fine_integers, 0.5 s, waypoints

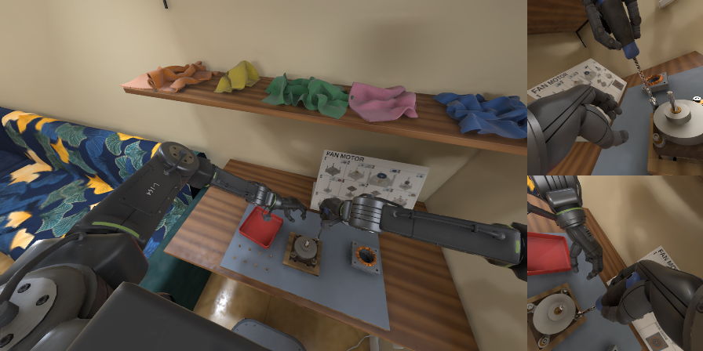R 481 -65 242, -2 1 -100, 91 42 -1, 21, tips 13 19 104, 20 53 105, 6 53 105, -9 36 47, -18 35 43. L 519 21 141, -3 -42 -90, -52 78 -35, 26, tips 12 -20 104, 20 -59 106, 5 -58 105, -8 -34 55, -18 -33 50. Base. Camera 130 27 753, 66 23 -71, 33 -94 0
48095,-6460,24199,-16854,-26290,56,2126,1283,1908,10439,2017,5327,10471,575,5261,10543,-864,3559,4723,-1831,3515,4275,51894,2098,14121,7793,-28250,6163,2578,1221,-2019,10421,1991,-5870,10563,529,-5843,10513,-847,-3377,5543,-1814,-3308,5025,0,0,0

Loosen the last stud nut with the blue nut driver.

47988,-6373,23907,-2888,-31091,255,648,1362,3156,10159,1933,4819,10325,526,4515,10248,-898,3502,4701,-1798,3515,4264,51964,2083,14078,7791,-28243,6160,2591,1232,-2009,10423,2004,-5891,10482,527,-5860,10489,-849,-3381,5553,-1767,-3280,4948,-3,5,3
